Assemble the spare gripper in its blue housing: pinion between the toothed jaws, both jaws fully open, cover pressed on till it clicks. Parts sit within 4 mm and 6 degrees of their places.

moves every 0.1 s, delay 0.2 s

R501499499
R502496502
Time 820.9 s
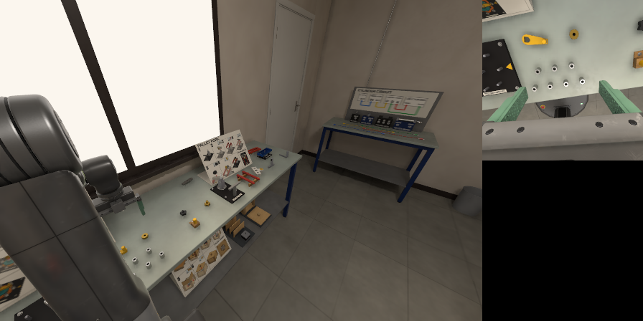C529 R395627354500600500571500570110e438519289

R504492505500501500460
R510490514500502500460
R518491523500504500460
R524494533500505500500
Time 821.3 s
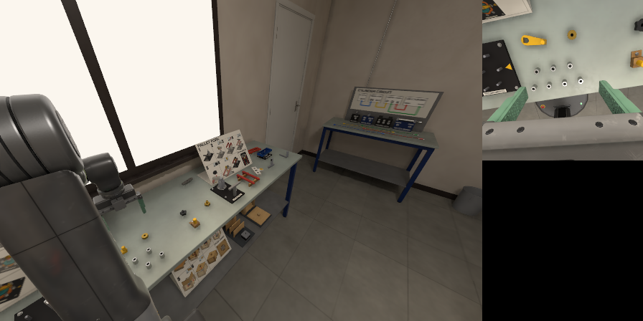C529 R397624357500600500572500569110e439519290

R528497539500506500500
R531499543500506500460
R531500544501506500470
R531500544501507499500
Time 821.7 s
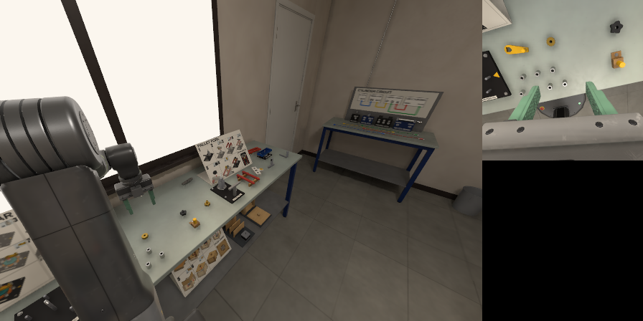C529 R406623371500600499577501564059e440520295

R531501543501507499500
R531506543501506500500
R531514543500506500500
R531524543500507500500
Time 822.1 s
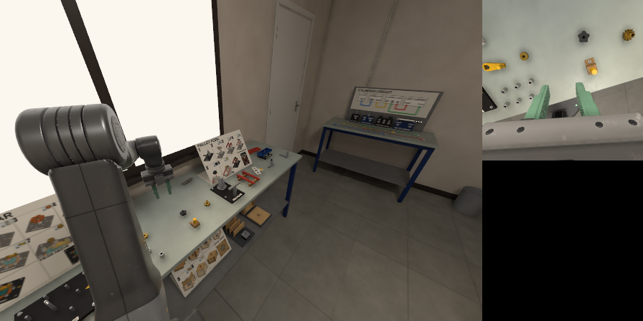C529 R419623390500600500583500556040e441524307

R531534543501507500500
R531540543501507500500
R531541543501507499500
R531542543501506499500
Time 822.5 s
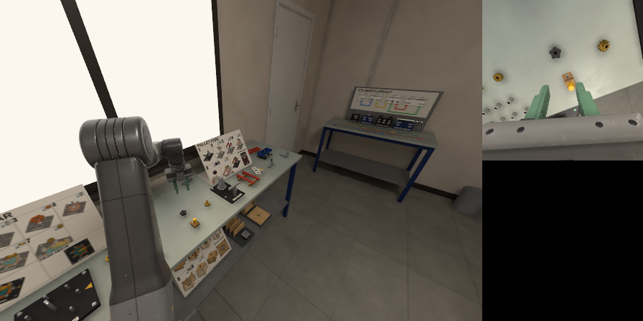C529 R432635409500600499588501547040e442533324

R531542543501506500500
R529540540501506500500
R525537536501506500500
R519529527501505500500
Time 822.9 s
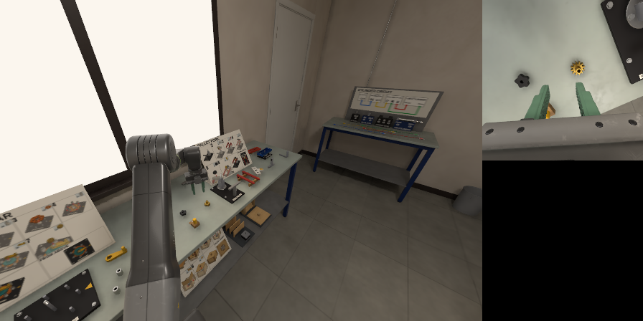C529 R447656430500600499593500538040e446554347

R512520518
R506509509501501500500
hold
R500499499
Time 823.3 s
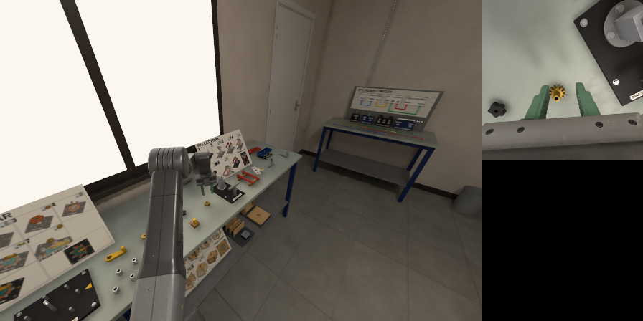C529 R453665438500600499594500534040e449565356

hold
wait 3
R499498498
hold
hold
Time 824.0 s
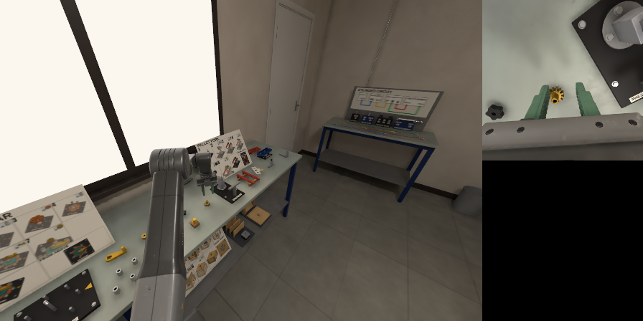C529 R453665439500600500594500534040e449565356

hold
R499501490
R499504481
R498506476
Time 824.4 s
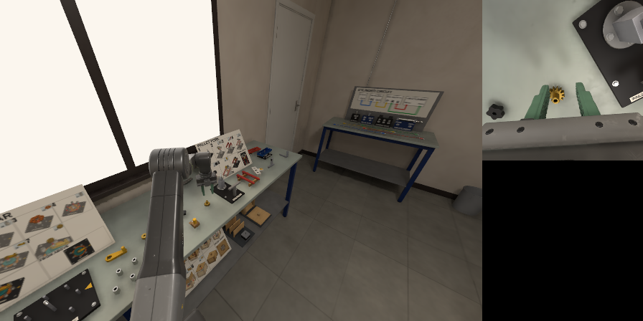C529 R453666437500600500594500534040e449564355

R498510477
R499514485
R500516494
R500510499
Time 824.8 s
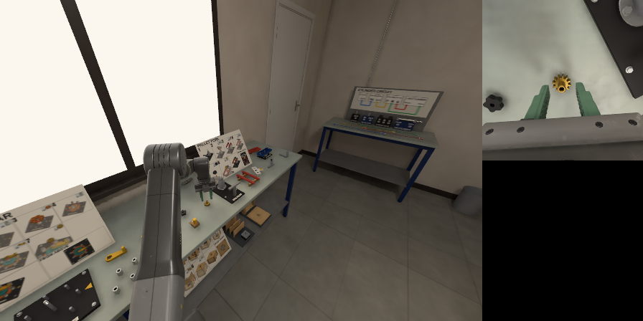C529 R452670429500600500594500534040e448559352

hold
hold
R500499498500500500460
hold
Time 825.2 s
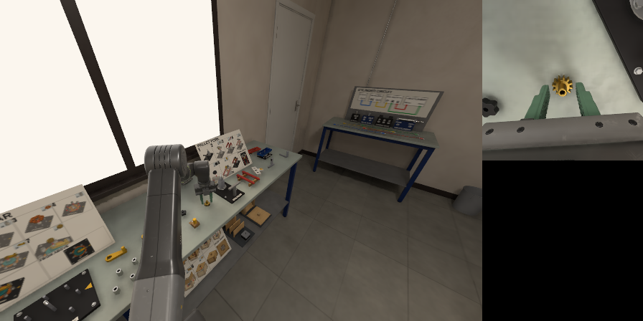C529 R452673429500600500594500534040e448561353

hold
hold
hold
hold
hold
